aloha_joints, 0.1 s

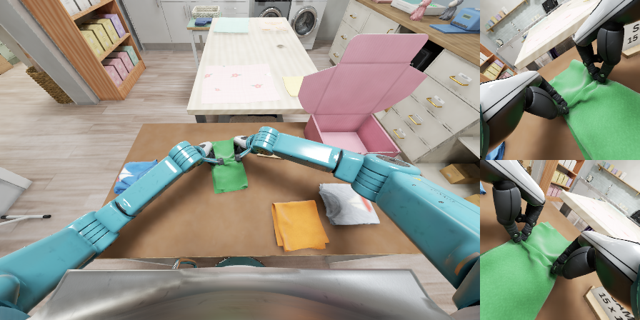R joints 62 19 -80 82 36 -49 53, 538 11 827, -5 19 -98, 93 38 3, 0, tips 16 39 125, 17 51 125, 6 45 63. L joints 32 24 -45 103 9 -73 58, 513 107 827, 5 -19 -98, -99 -10 -3, 0, tips 14 -39 125, 17 -52 126, 6 -45 63. Torso joints 320. Base. Head 0 54. Camera 136 0 1365, 58 0 -81, 0 -100 0
[0.559, 0.412, -0.788, 1.802, 0.165, -1.267, 1.017, 0.00, 0.014, -0.039, 0.125, 0.017, -0.052, 0.126, 0.006, -0.045, 0.063, 1.085, 0.330, -1.392, 1.439, 0.632, -0.860, 0.921, 0.00, 0.016, 0.039, 0.125, 0.017, 0.051, 0.125, 0.006, 0.045, 0.063, 0.320, 0.000, 0.000, 0.000, -0.001, 0.949]

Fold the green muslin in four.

[0.562, 0.411, -0.787, 1.799, 0.169, -1.270, 1.015, 0.00, 0.015, -0.027, 0.125, 0.015, -0.066, 0.127, 0.006, -0.044, 0.070, 1.085, 0.330, -1.392, 1.438, 0.632, -0.861, 0.921, 0.00, 0.016, 0.027, 0.125, 0.016, 0.066, 0.126, 0.006, 0.044, 0.070, 0.320, 0.000, 0.000, 0.000, -0.002, 0.949]
